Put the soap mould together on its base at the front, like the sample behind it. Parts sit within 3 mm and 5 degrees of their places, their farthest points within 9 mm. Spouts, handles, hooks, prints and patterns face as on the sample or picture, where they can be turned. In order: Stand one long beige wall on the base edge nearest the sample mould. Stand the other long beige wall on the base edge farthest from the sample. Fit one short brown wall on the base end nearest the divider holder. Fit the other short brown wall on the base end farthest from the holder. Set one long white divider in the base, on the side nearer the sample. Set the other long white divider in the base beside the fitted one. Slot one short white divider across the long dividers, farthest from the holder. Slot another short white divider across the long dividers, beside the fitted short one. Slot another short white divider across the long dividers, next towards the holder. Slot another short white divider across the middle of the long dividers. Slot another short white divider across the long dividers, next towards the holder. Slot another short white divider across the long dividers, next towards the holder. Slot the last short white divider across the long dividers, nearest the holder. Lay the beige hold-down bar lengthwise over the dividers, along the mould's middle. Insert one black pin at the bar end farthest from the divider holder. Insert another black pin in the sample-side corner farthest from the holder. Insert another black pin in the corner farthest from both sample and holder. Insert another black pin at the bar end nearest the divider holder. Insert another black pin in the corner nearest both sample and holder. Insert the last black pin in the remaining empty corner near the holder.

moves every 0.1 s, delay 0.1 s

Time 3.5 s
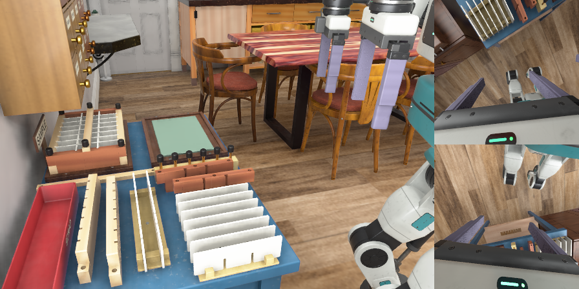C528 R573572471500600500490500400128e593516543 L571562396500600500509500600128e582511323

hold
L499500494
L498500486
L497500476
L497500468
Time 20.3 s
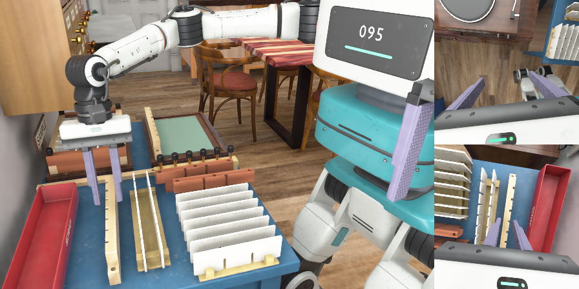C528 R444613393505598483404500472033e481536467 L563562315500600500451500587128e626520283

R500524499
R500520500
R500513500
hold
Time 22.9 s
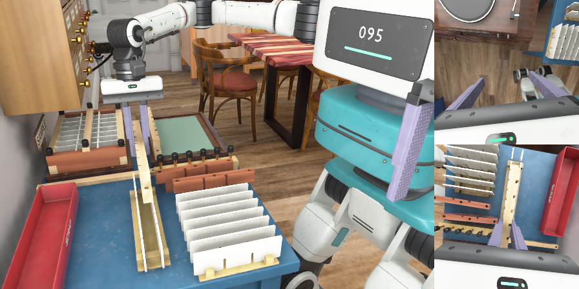C528 R457600425505598483404500471020e489529499 L563562315500600500451500587128e626520284

R520500549
R521500549
R521500549
R521499549501500500500
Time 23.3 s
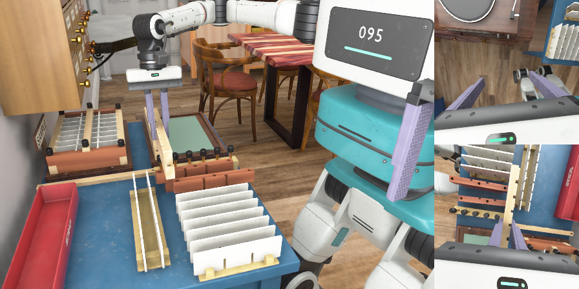C528 R465600447505598483404500471020e502530518 L563562315500600500451500587128e626520284

R521499549
R521500548
R521500548
R521499549e546504519
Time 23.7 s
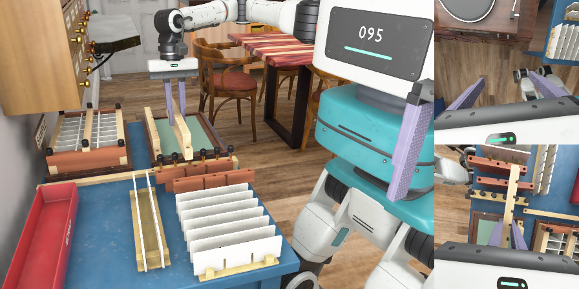C528 R474600468505599483404500471020e520531532 L563562315500600500451500587128e626520284

R521499549e546507515
R520500548
R520500548
R521502549
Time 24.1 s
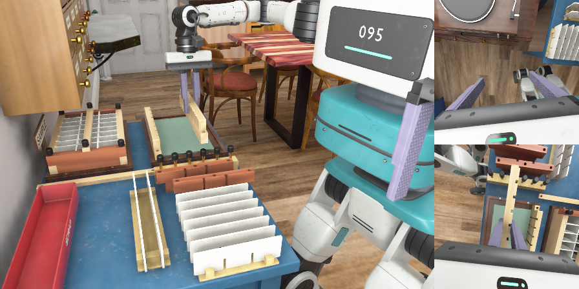C528 R482600490505598483404500471020e540533540 L563562315500600500451500587128e626520284

R520505547
R517516541e531502501
R514527533e524504500
R508532519e512502500
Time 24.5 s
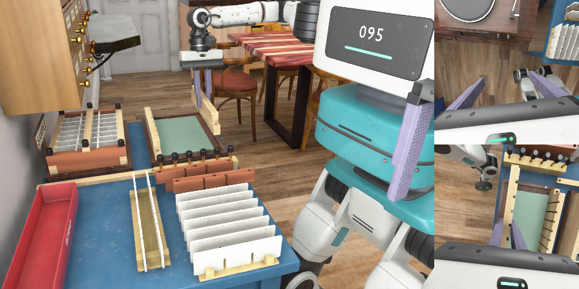C528 R490605509505598483404500471020e557534542 L563562315500600500451500587128e626520284

R503531507e501501500
R500523501e496502500
R499513500
R500506500
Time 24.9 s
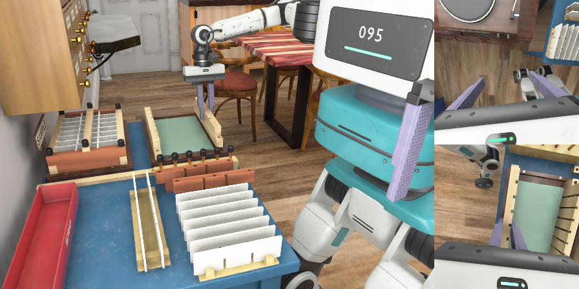C528 R491617512505599484404500471020e559535542 L563562315500600500451500587128e626520284

hold
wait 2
R500500499
R500502499
R500504499
